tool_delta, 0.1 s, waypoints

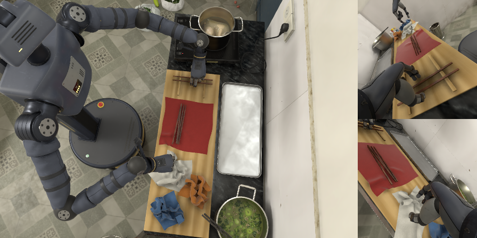R -53 1155 161, 0 100 0, 97 0 24, 28, tips 15 16 124, 15 77 125, 7 43 74, -10 41 66, -22 39 60. L 94 1221 621, 0 100 -2, 10 2 99, 42, tips 15 -18 124, 24 -75 125, 6 -76 125, -10 -40 66, -21 -39 60. Base. Camera 2007, 1 95 31, 100 -1 0

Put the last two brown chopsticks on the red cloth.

R499500500500500500499t500500500i501500500m500500500r500500500l500500499 L501502509498500501499t500500500i500500500m500501500r500500499l500500500 B500500500
